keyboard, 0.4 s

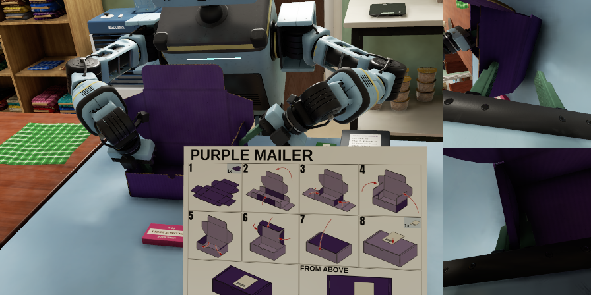R -276 671 1181, 11 87 48, 96 2 -26, 9. L 17 592 1084, -75 63 20, 61 77 -17, 60. Base. Camera 695, -5 47 88, 99 10 0

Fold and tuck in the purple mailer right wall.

R> x8 L> a17 r1 w5 i1 j2 x1
